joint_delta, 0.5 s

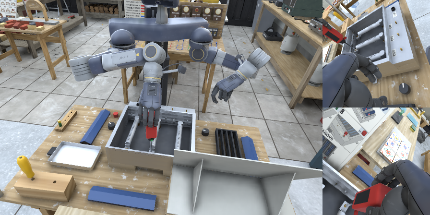R joints 30 101 -71 91 66 -99 69, 543 -122 268, -3 -2 -100, 97 -23 -2, 38, tips 11 19 124, 21 70 125, 4 73 125, -14 76 121, -28 68 109. L joints 62 79 -58 97 113 -100 -48, 400 223 223, 0 0 -100, 0 100 0, 35, tips 15 -22 124, 24 -72 125, 6 -72 125, -10 -40 66, -21 -39 59. Torso joints 517. Base. Camera 1106 -228 761, -77 18 -61, 20 98 4

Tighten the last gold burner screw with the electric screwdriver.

R538483521520525560378485t509510499i499497499m499495499r501498500l500501500 L501499500501500500499501t500499500i500500500m500500500r500500500l500500499 B500500500
